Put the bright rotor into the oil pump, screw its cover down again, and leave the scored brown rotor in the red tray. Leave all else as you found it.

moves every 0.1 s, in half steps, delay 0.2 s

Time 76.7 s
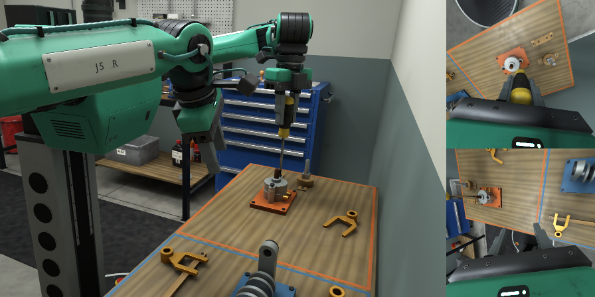C519 R500555391527591532483537409052e415518315 L540551452501600499571500570029e539500545

L498502504501376502500
L498502504501374502500
L498502504501374502500
L498500504501382502500
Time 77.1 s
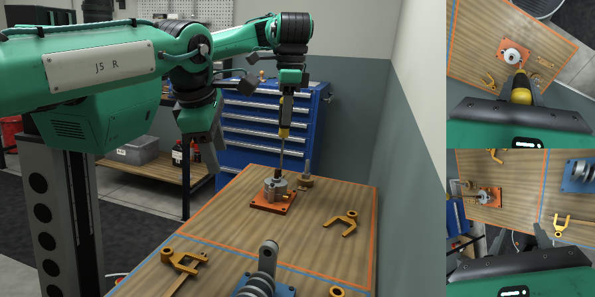C519 R500555391527591532483537409052e415518315 L540551452501600500490500599029e538495545

L497492502500424500500
L497484502500478500500
L498484504500544500500
L499492503500596500500e504512500
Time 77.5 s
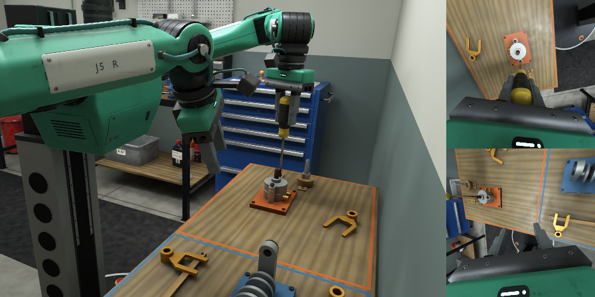C519 R501555391527591532483537409052e415518315 L540551452501600501430500572029e537492544

L499498503499620498500
L498498501499624498500
L499498503499624498500
L499498503499624498500
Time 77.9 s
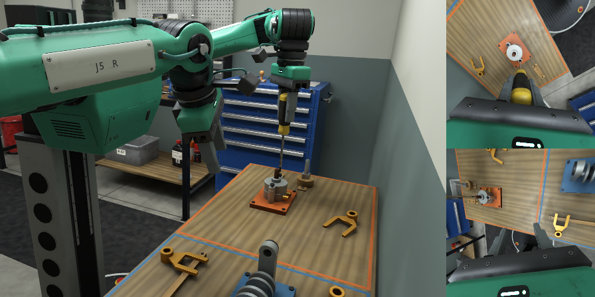C519 R501555391527591532483537409052e415518315 L540549452501600500490500599029e538495545

L499498503499624498500
L497498502500626500500
L497498502499624498500e504518500
L497498502499624498500
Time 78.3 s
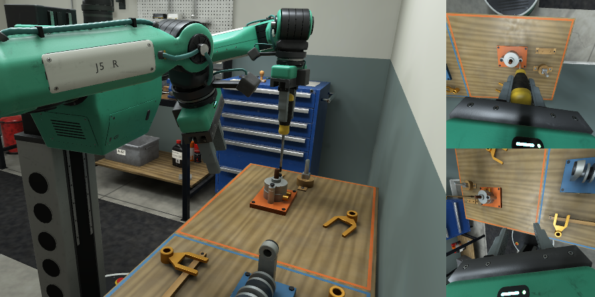C519 R500555391527591532483537409052e415518315 L540549452501600499571500570029e540501545

L498498504499624498500
L499498503500626500500
L499498503499626498500
L498498501499624498500e503514493
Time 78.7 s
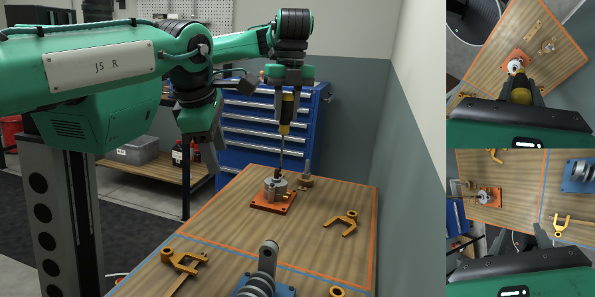C519 R500555391527591532483537409052e415518315 L540549452500600498599500488029e540505545

L497498502499624498500
L497498502501626497500
L498498504501624497500
L498500504500624500500
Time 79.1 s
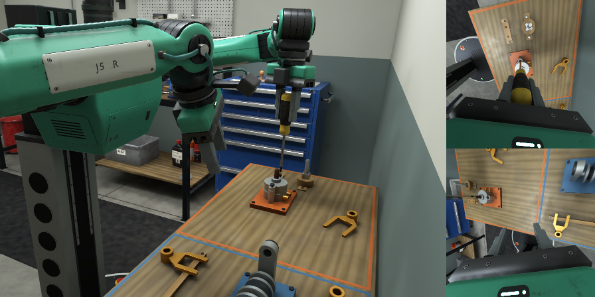C519 R500555391527591532483537409052e415518315 L540549452499600498553499415029e541509544

L499498503500624500500
L499500503499624498500e502510492
L499500503499624498500
L498502504499614498500
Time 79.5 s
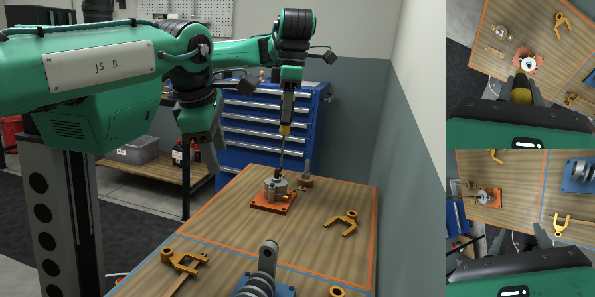C519 R501555391527591532483537409052e415518315 L540550452498600500466499406029e542512543

L498508504500574500500
L499512503502522499500
L499510503500456500500
L499504503500404500500
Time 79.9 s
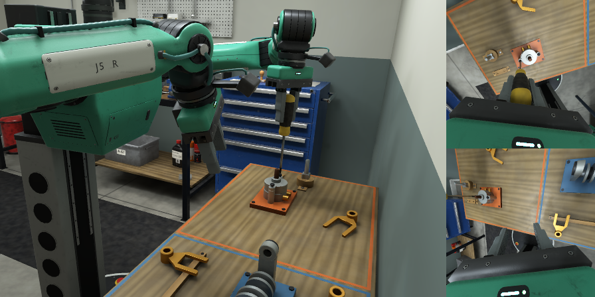C519 R500555391527591532483537409052e415518315 L540551452498600501416499446029e542514542

L499502503500380500500
L499502503500376500500e498484504
L499500503500374500500
L499500503500372500500
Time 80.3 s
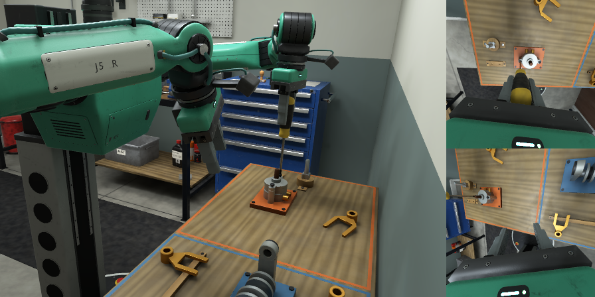C519 R500555391527591532483537409052e415518315 L540551452498600500466499406029e542513543

L499500503500372500500
L499500503501374502500
L499500503501374502500
L499500503500376500500
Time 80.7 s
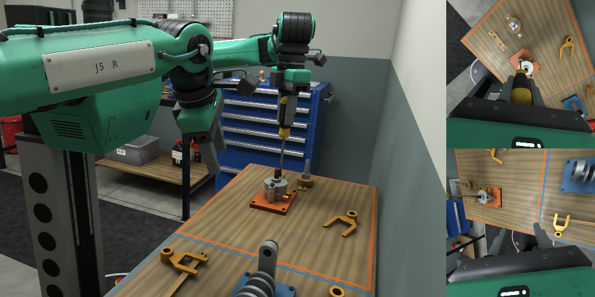C519 R500555391527591532483537409052e415518315 L540551452499600498553499415029e541510544

L498500504500374500500e497480502
L498500504501376502500
L499500503501376502500
L499500503501376502500
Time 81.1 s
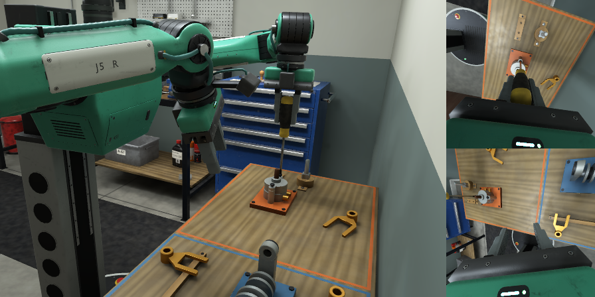C519 R500555391527591532483537409052e415518315 L540551452501600498599499489029e541506545

L498500504501376502500e496480498
L498500504500374500500
L498500504501374502500
L498500504501376502500
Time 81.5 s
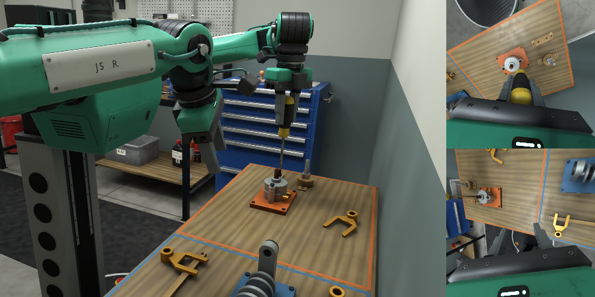C519 R500555391527591532483537409052e415518315 L540551452501600499571500571029e540502545

L499500503501374502500
L498500504501376502500e494476494
L498500504501376502500
L498500504500384500500
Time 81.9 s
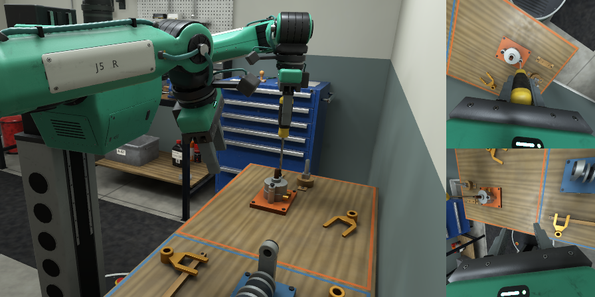C519 R500555391527591532483537409052e415518315 L540551452501600501488500599029e539497544

L498500504500426500500
L499500503500472500500
hold
hold
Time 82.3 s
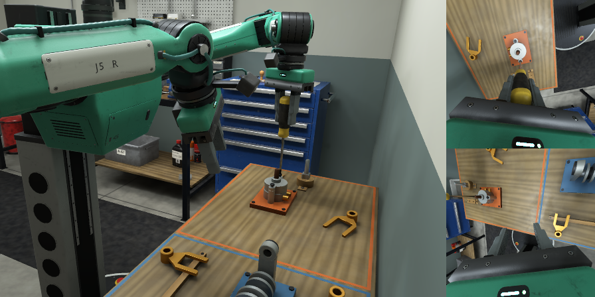C519 R500555391527591532483537409052e415518315 L540551452501600501430500571029e538494544

R510504515498502504478 L498490501500498500500
R522510531494504506500 L497482502500496500500
R541520554492506510500e602480518 L499476503
R557526571490508514500 L500474504
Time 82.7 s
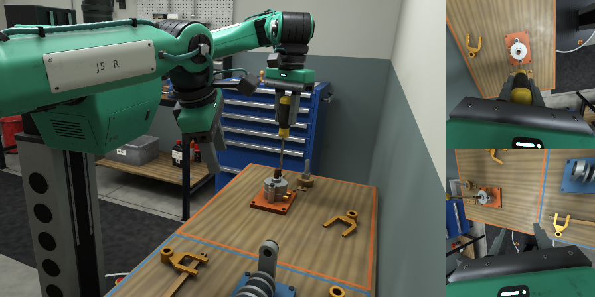C519 R502556393526591531482536409032e421517316 L540550452501600501428499569029e537493544

R568532585486508516500 L500464507
R570534588485510514500 L497456514
R569534591484510515500e652484579 L495450534
R568532589484510515500e639482589 L491452558
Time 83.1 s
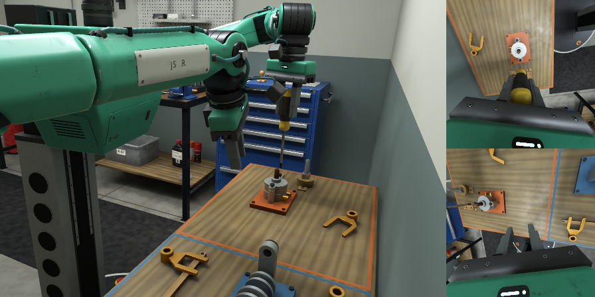C519 R515562407518596522474527407030e451513325 L540545452500600501428499569029e536490545

R566532589484510512500 L489460587
R562532586484512512500 L489468606
R551532581484512512500 L488470616
R539530572486510511500 L487470615
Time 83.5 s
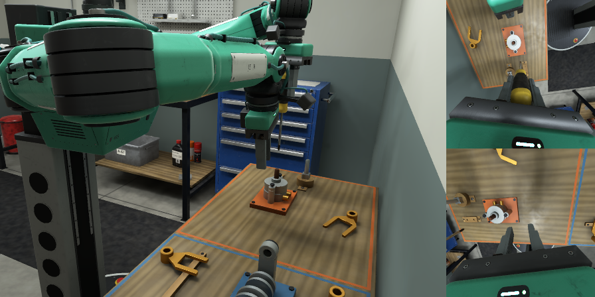C519 R529569426509599510465513407030e478510345 L539536466501600501428500569029e532488561

R524524553489506509500 L487470610e459506599
R514514534494504506500 L488474600e459508588
R504504514 L489480573
L492486548
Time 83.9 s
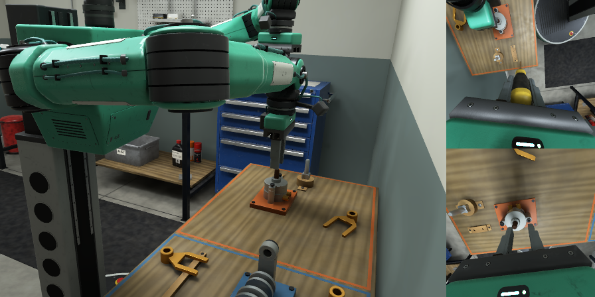C519 R537575439500600500458500409030e490511361 L537530490500600500428500569029e524490582

R498498497499500498500 L495490522
hold
R499498498500500500500
hold
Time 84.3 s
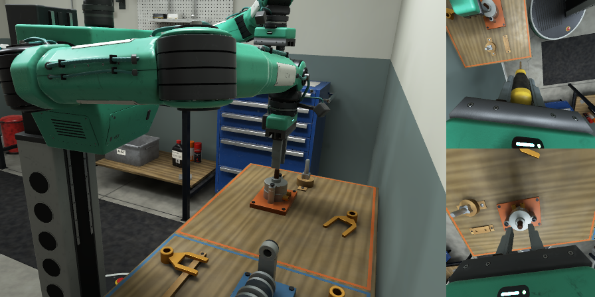C519 R538576441500600499457500410030e491511362 L536528499500600501428499569029e521491588

hold
hold
R496498498 L496498498
L497498495
hold
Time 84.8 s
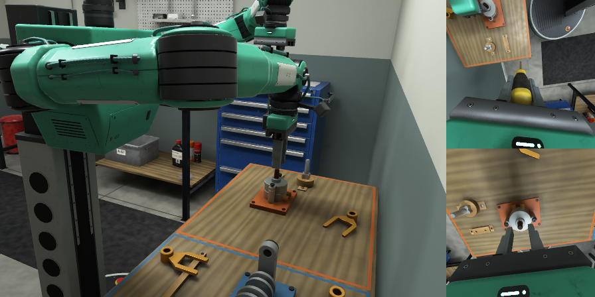C519 R538576440500600500457500409030e491511362 L536528499500600501428499569029e521491588

hold
hold
R497506499
R497512499
R496524500e503512501 L496498498
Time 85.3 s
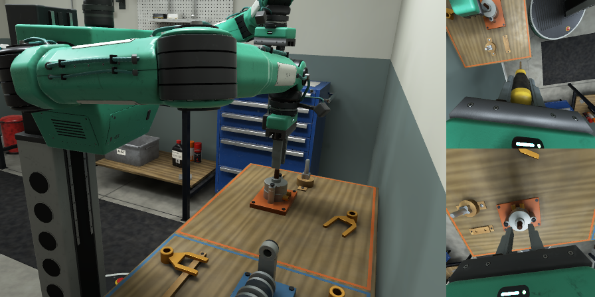C519 R538576440500600500457500410030e491512362 L536528498500600501428499569029e521491587

R497534502e504516502
R497538502e504520502
R498534501e503520501
R499522498e502510503
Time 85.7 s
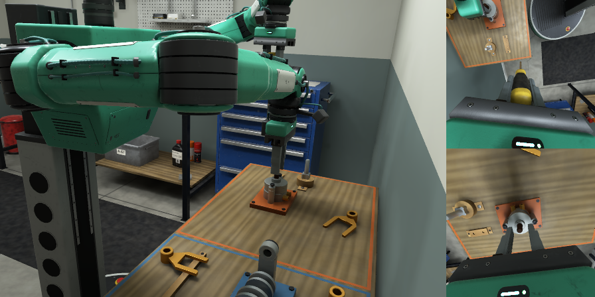C519 R538582441500600500457500409030e492515362 L536528498500600501428499569029e521491587

R497514499e501506502
Re502506503
hold
hold
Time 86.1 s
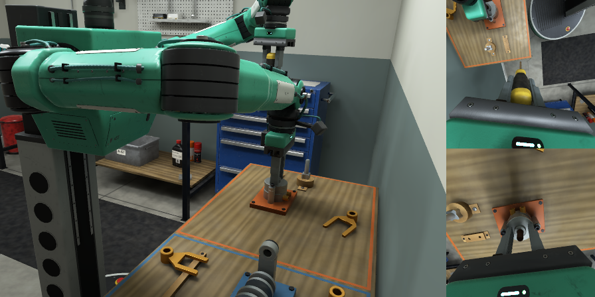C519 R538586441500600500457500409030e492516362 L536528498500600501428499569029e521491587

R497498499502500499470
hold
hold
hold
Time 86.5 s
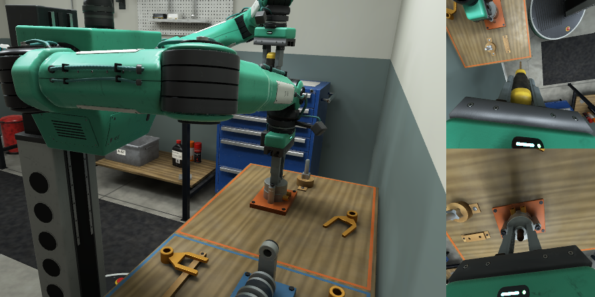C519 R538586441500600500458500409023e492516362 L536528498500600501428499569029e521491587

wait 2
R497496499
R497492499
R497490499
R499492498
R499494498
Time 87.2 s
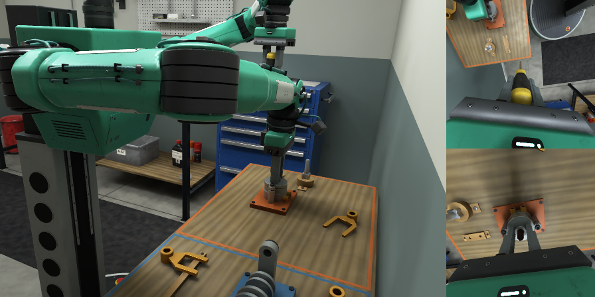C519 R538586441500600500458500409023e492516362 L536528498500600501428499569029e521491587

hold
R497494499
hold
hold
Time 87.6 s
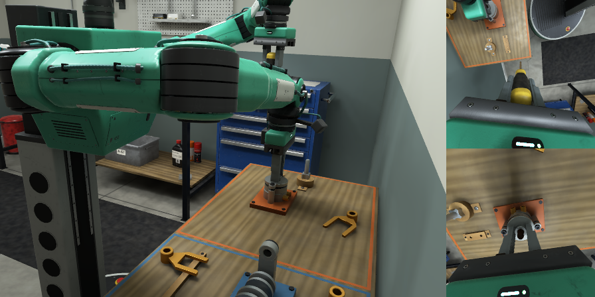C519 R538585441500600500457500409023e492515362 L536528498500600501428499569029e521491587

hold
R497488499
R497476499
R497460499
R496448498
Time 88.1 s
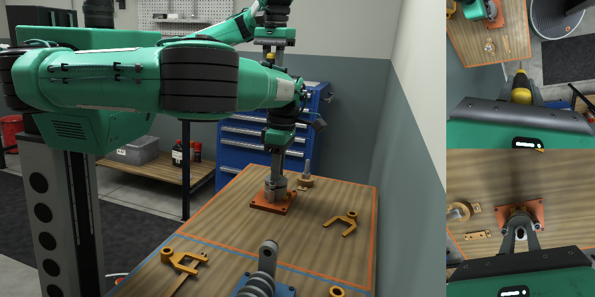C519 R538583441500600500457500409023e491514362 L536528498500600501428499569029e521491587

R491442501498500501500
R483448506
R464464514
R446486523e498484501
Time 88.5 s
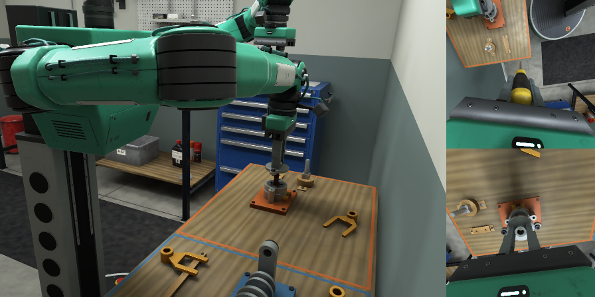C519 R537573441500600500457500410023e491509362 L536528498500600501428499569029e521491587

R433516528
R428542532
R434566527
R447578522
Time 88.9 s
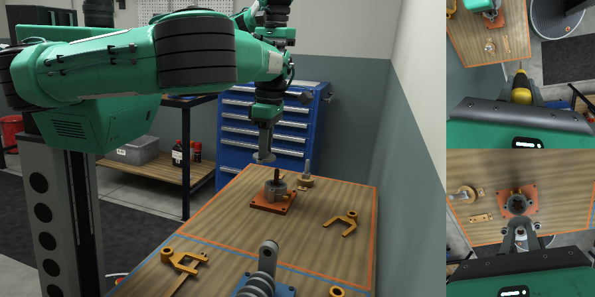C519 R526573447500600500457500410023e491508362 L536528498500600501428499569029e521491587

R465582513
R478580507e508544505
R488562503e506532506
R492544503
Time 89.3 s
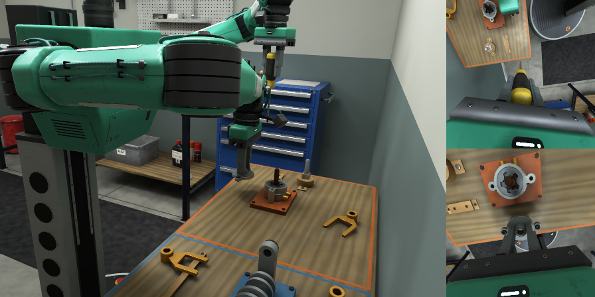C519 R517589451500600499458499409023e493518364 L536528498500600501428499569029e521491587

R496524500
R497512499502502499510
R499502498502502499507
R497498499500500500500
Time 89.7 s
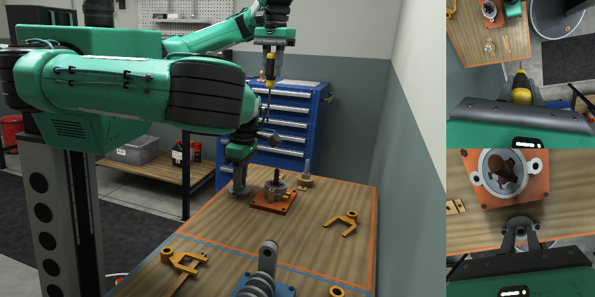C519 R516598451500600500457500410023e494521365 L536528498500600501428499569029e521491587

R497498499
hold
hold
hold
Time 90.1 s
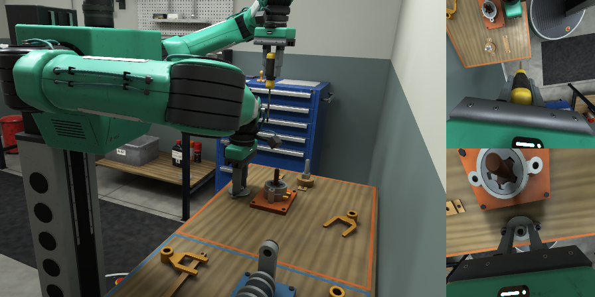C519 R516599451500600500457500410030e494521365 L536528498500600501428499569029e521491587

R499488498
R502474496498500497500
R514456491494500487500
R525444487491500478500
R539438480486500466500
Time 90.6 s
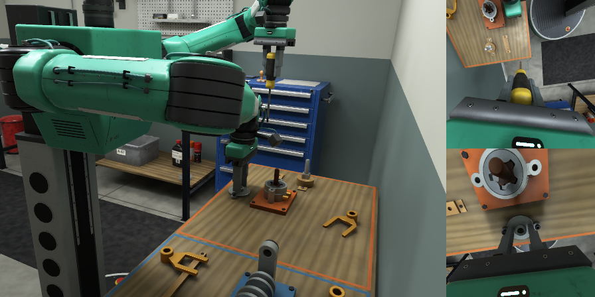C519 R516595451502600499457499410030e494518365 L536528498500600501428499569029e521491587

R551434472480500458500
R554436473478500455500e497430518
R551440475479500456500
R538452481484500467500
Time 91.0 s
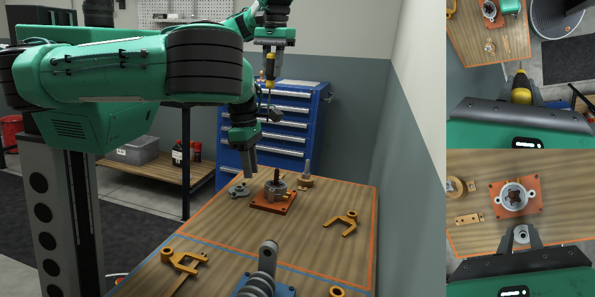C519 R526582446527596487457500410030e493505367 L536528498500600501428499569029e521491587

R524468485489500479500
R510484494495500489500
R501492497
hold
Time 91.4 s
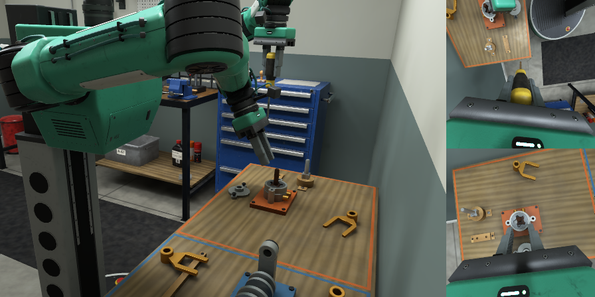C519 R533574443546586478457500410030e492499369 L536528498500600501428499569029e521491587

hold
R501506497
R507514496
R513526494
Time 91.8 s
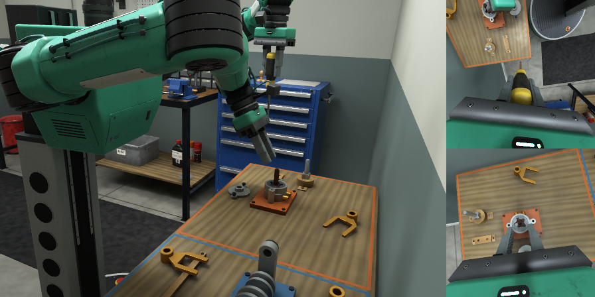C519 R533573443546586478457500410030e492499369 L536528498500600501428499569029e521491587

R515532493
R514534491
R514530491
R510522494
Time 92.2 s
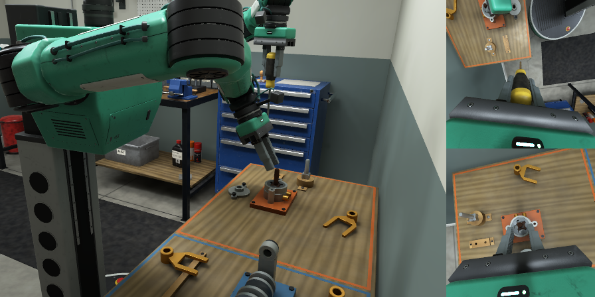C519 R536579442546586478457500410030e493503369 L536528498500600501428499569029e521491587

R507512496e502506499
R501504497e500498500
hold
hold
